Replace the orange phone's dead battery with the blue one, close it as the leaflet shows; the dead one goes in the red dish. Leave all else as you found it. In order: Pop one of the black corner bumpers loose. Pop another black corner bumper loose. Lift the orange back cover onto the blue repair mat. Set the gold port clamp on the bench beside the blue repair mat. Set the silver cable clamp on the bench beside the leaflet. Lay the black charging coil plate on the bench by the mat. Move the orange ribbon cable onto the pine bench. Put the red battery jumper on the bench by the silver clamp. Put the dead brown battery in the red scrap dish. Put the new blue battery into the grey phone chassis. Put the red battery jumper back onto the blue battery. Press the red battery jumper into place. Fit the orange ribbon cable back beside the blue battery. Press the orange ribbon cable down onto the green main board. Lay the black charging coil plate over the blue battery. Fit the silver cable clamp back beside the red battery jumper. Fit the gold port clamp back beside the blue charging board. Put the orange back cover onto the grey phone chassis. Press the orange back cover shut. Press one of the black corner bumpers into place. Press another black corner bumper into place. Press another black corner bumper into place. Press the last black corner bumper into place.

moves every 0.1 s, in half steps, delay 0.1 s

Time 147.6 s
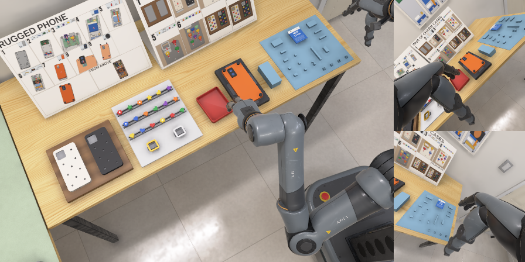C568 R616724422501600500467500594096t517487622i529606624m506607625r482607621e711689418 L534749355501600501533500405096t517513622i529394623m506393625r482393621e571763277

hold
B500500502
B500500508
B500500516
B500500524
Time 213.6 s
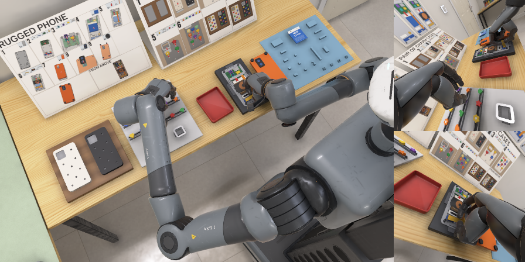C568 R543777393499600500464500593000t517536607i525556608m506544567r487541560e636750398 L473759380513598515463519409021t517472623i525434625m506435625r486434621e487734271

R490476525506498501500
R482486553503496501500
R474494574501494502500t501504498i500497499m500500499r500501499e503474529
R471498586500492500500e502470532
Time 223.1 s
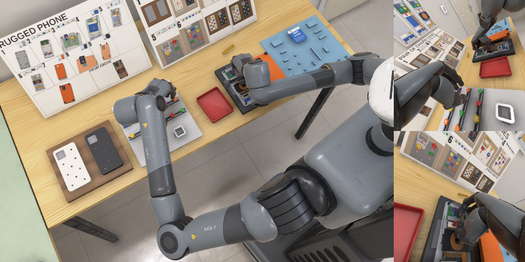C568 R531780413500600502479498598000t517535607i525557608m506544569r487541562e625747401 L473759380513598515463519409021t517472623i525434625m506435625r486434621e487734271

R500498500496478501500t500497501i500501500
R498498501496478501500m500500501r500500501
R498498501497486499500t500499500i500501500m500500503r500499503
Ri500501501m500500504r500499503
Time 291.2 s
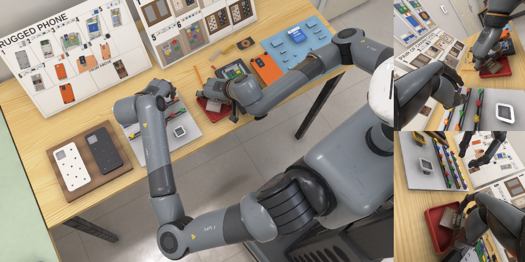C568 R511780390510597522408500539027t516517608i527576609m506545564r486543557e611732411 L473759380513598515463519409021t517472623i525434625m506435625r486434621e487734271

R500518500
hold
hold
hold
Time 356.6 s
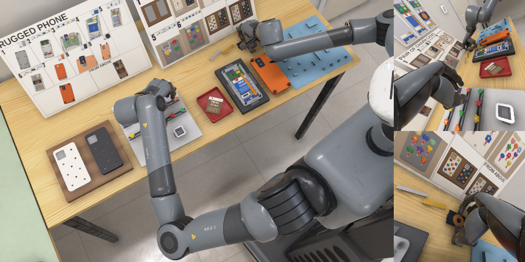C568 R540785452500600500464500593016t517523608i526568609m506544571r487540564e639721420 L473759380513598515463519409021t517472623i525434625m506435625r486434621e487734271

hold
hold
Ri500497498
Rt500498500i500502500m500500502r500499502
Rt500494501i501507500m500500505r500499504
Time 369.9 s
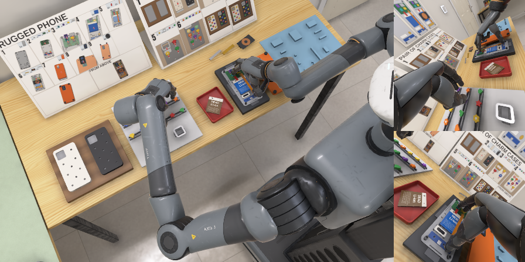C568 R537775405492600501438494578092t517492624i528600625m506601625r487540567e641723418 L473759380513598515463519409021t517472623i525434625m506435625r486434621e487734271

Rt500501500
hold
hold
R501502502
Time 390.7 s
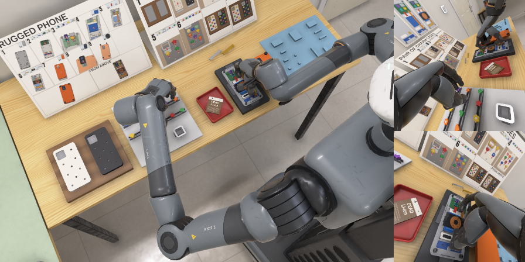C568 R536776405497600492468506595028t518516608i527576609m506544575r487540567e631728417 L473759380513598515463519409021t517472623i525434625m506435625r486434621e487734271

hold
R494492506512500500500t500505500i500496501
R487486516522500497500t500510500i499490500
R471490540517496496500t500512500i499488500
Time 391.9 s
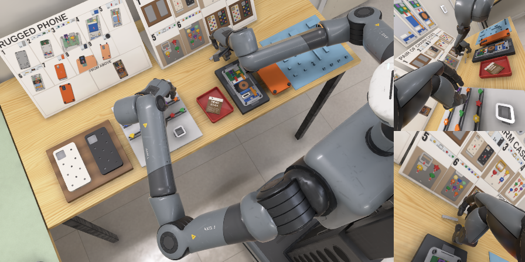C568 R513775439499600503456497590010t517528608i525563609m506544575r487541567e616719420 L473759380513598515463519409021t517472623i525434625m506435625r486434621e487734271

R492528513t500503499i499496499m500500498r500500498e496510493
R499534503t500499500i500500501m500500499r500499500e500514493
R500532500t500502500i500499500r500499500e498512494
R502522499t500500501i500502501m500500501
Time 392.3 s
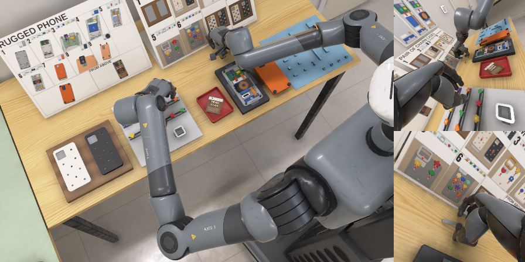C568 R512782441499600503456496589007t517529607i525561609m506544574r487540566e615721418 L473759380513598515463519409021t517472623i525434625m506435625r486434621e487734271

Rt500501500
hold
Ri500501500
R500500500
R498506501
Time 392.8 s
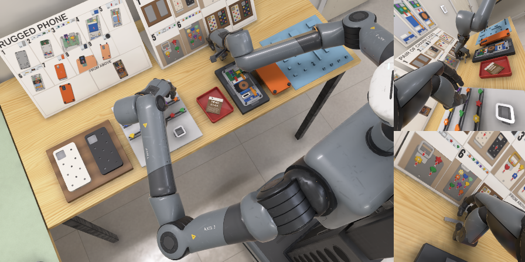C568 R512783441499600503456496590007t517530607i525563609m506544575r487540566e615722418 L473759380513598515463519409021t517472623i525434625m506435625r486434621e487734271

R500512500
R499516498498502501500
R499514498
R499508498
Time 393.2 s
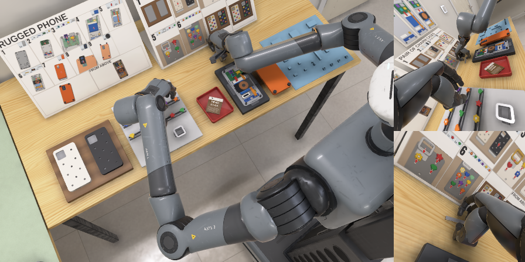C568 R512786441498600503456497590007t517530607i525563609m506544575r487540566e615723417 L473759380513598515463519409021t517472623i525434625m506435625r486434621e487734271

hold
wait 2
Rt500504501i500495500
hold
Rt500504500i500495500
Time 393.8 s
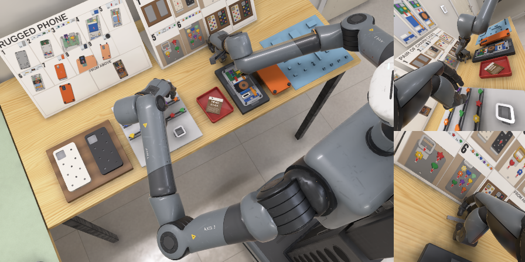C568 R512786440498600503456497590004t517532608i525561609m506544575r487540566e615723417 L473759380513598515463519409021t517472623i525434625m506435625r486434621e487734271

R501502502i500495500
Rt500502500i500495500
Rt500502500i500495499
Rt500499500i500499499
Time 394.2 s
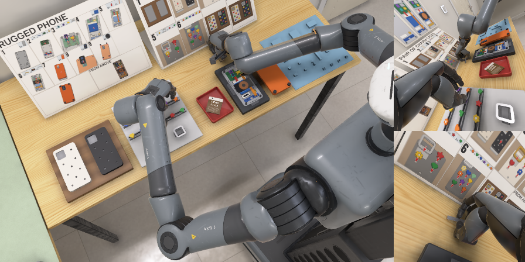C568 R512786440498600503456497590000t517535608i525555609m506544575r487540566e615723417 L473759380513598515463519409021t517472623i525434625m506435625r486434621e487734271

Rt500501499i500498498m500500499r500500499
Rt501502498i500497498m500500497r500500497
Rt501504498i500496498
Rm500500497r500500497
Rt500503499i500497499m500500497
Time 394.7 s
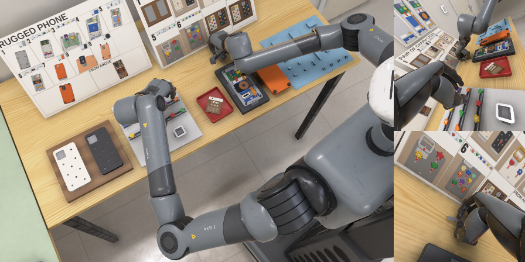C568 R512786441498600503456497590000t518535607i525554608m506544572r487540564e615723417 L473759380513598515463519409021t517472623i525434625m506435625r486434621e487734271

Rm500500497r500501498
Rm500500497
hold
hold
R500486500
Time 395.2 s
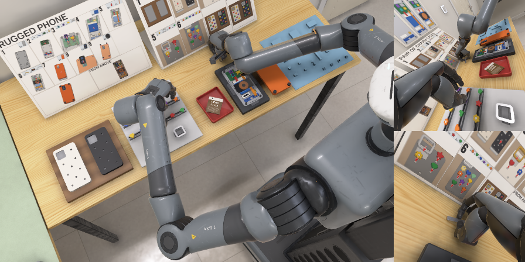C568 R512786441498600503456497590000t517535606i525554609m506544568r487541561e615723417 L473759380513598515463519409021t517472623i525434625m506435625r486434621e487734271

R500472500
R500464500498500501500i500497499r500501499
R500464500
R500464500497500499500t501503500r500500499
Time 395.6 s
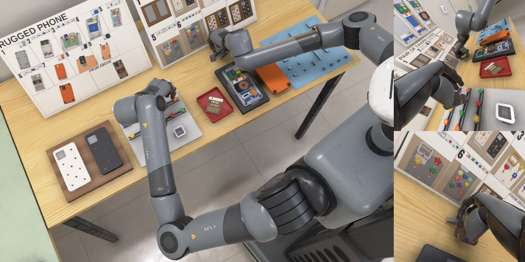C568 R512782440498600502456497590000t517536606i524553608m506544568r487541561e615722418 L473759380513598515463519409021t517472623i525434625m506435625r486434621e487734271

R504468495497502499500i500497498
R520476472498508501500e516492506
R536486450498514501500e524502504
R549494432500520500500e525514498
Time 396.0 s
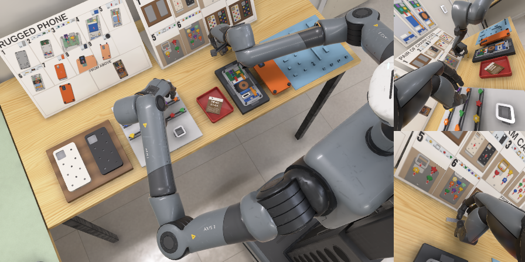C568 R515774436497600501460498592000t517536607i524552608m506544568r487541560e619720420 L473759381513598515463519409021t517472623i525434625m506435625r486434621e487734271

R555498423502522499500e522522493
R557502419501524497500e518524491
R553504424499522498500e514526488
R539512443499516498500e507524488
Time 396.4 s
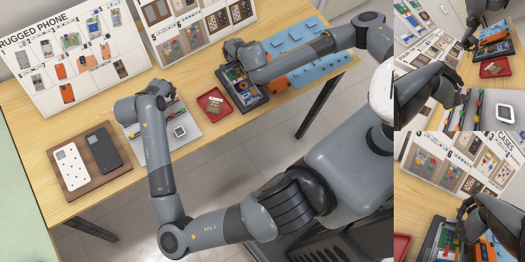C568 R527774420497600501476498597000t517536607i524552608m506544568r487541560e623725418 L473759380513598515463519409021t517472623i525434625m506435625r486434621e487734271

R525520465499510498500
R511514483
Rt501504498i500496499
hold
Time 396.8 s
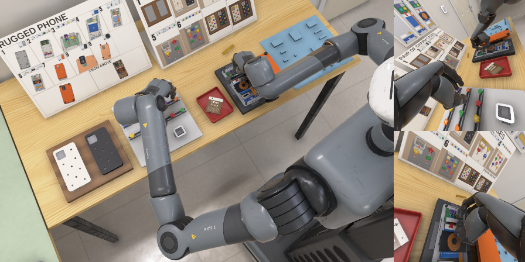C568 R531777413498600501482498598000t517536607i524552608m506544568r487541560e624728417 L473759380513598515463519409021t517472623i525434625m506435625r486434621e487734271

hold
R498506501500510500500
R499512503501518502500
R499512503
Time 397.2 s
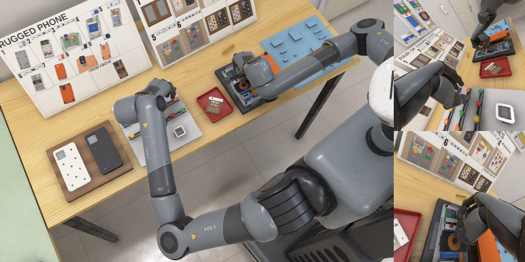C568 R531777413498600501487498599000t517536607i524552609m506544568r487541560e622729416 L474759380513598515463519409021t517472623i525434625m506435625r486434621e487734271

R500510500
R500506500
hold
hold
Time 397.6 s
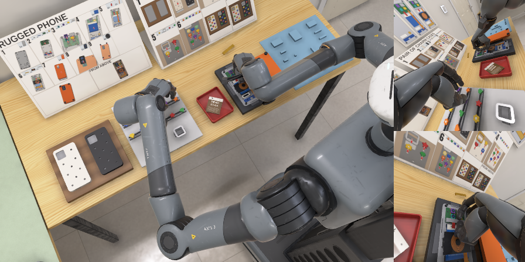C568 R531779414497600502490498599000t517536607i524552609m506544568r487541560e622730415 L474759380513598515463519409021t517472623i525434625m506435625r486434621e487734271

R499506498i500497498m500500501r500500501
R500510500m500500502r500500502
R502512499
R502516499t501503499m500500502r500500502
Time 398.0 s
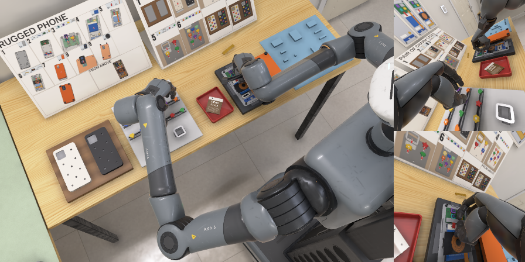C568 R531779414497600502490498599000t517536607i524552609m506544569r487541561e622730415 L474759380513598515463519409021t517472623i525434625m506435625r486434621e487734271

R500520500
R502522499
R502522499m500500501
hold
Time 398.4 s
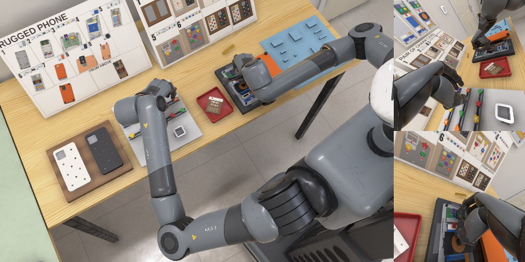C568 R531780414496600502490497599000t517536606i524552608m506544571r487541563e622730415 L474759380513598515463519409021t517472623i525434625m506435625r486434621e487734271

hold
R501522497
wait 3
R501518497
R501514497
R499510498501500497500
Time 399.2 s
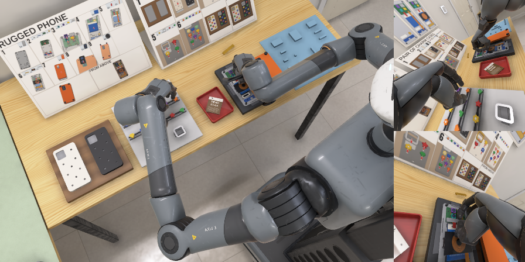C568 R531780414496600502490497599000t517536606i524552608m506544571r487541563e623730415 L474759380513598515463519409021t517472623i525434625m506435625r486434621e487734271

R499506498
R501502497
R501498497499500498500
hold
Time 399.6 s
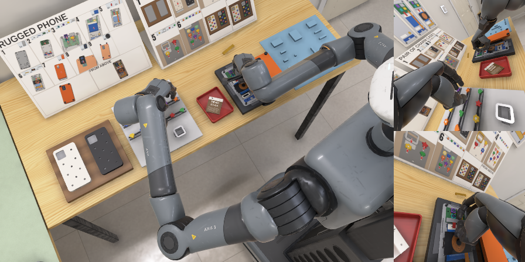C568 R531780414497600503490497599000t517537607i524552609m506544571r487541563e622731415 L473759380513598515463519409021t517472623i525434625m506435625r486434621e487734271

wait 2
R499500498t501502499i500497498r500499501
Rt501498499i500503499m500500502r500499502
Rt501494501i501509500m500500503r500499503
Rt500492501i501511500m500500503r500500503
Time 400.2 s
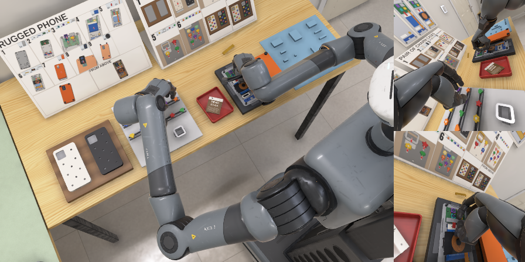C568 R531780414497600502490498599000t517537607i524553608m506544572r487540564e622730415 L473759380513598515463519409021t517472623i525434625m506435625r486434621e487734271

Ri501510501
Rt500495500i500504500
hold
Ri500499500
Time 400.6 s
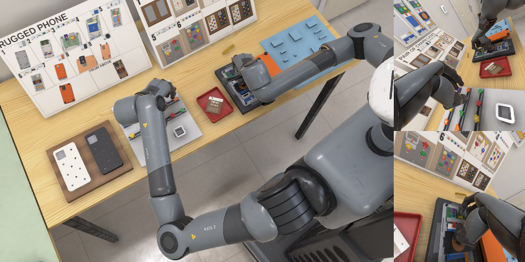C568 R531779414497600502490498599009t517529607i526564609m506544575r487540567e622730415 L473759380513598515463519409021t517472623i525434625m506435625r486434621e487734271

hold
Rt501498501
hold
R500500500
R500498500
R500494500t500499501e498492504
R499488498t500499501
R500484500t500501500
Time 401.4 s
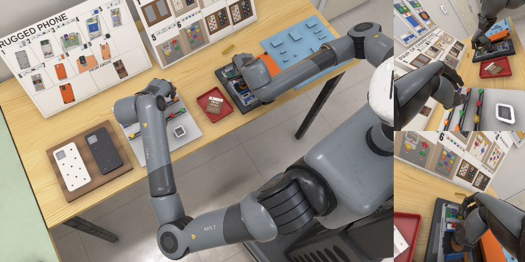C568 R531778414497600502490498599010t517528608i525564609m506544575r487540567e622729415 L473759380513598515463519409021t517472623i525434625m506435625r486434621e487734271

R500486500
hold
hold
hold
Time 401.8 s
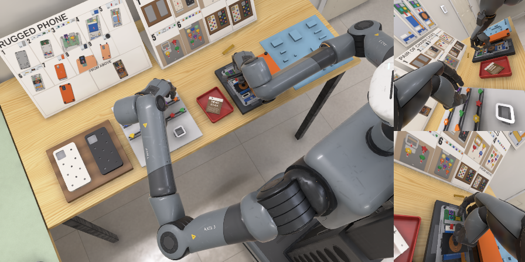C568 R531776414497600502490498599009t518528608i525564609m506544575r487540567e622729416 L473759380513598515463519409021t517472623i525434625m506435625r486434621e487734271

R497492517502496496500
R493484536504490495500
R487488564503484498500
R481498584502478499500e519466521
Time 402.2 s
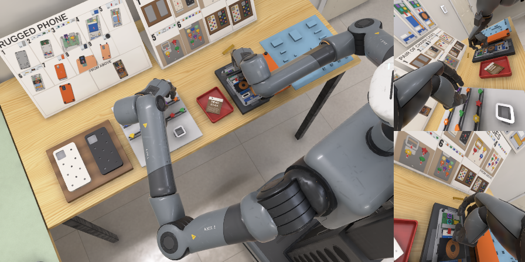C568 R530775417499600504487496599009t518528608i525564609m506544575r487540567e622727417 L473759380513598515463519409021t517472623i525434625m506435625r486434621e487734271

R479498592500474500500e519464521
R479500592498474501500e517470515
R482504581499478503500e511480510
R487510564501484502500e506488506
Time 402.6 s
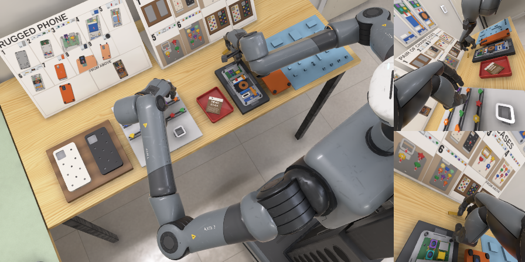C568 R526775437500600503469497595009t518529608i525564609m506544575r487540567e625720421 L473759380513598515463519409021t517472623i525434625m506435625r486434621e487734271

R493520536501490502500
R497528514
R501532502
R502532499
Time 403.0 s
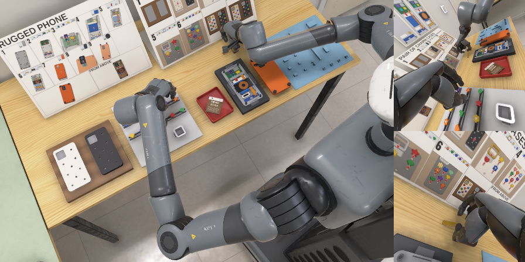C568 R524779446499600504461496592009t518529608i525564609m506544575r487540567e625720421 L473759380513598515463519409021t517472623i525434625m506435625r486434621e487734271

R499520498500500500500
R500506500
R500500500
hold
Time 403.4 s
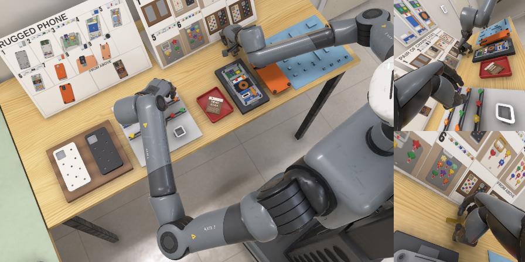C568 R524783446499600504461496592009t518529608i525564609m506544575r487540567e625721420 L473759380513598515463519409021t517472623i525434625m506435625r486434621e487734271

hold
R500506500
R500512500499500503500
R500516500
R500514500
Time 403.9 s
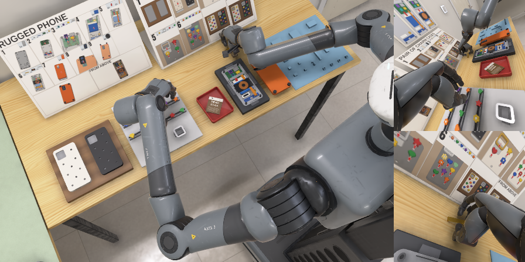C568 R524785446498600503461496592009t518529608i525564609m506544575r487540567e625723420 L473759380513598515463519409021t517472623i525434625m506435625r486434621e487734271

R500510500
hold
R502502499498500501500
hold
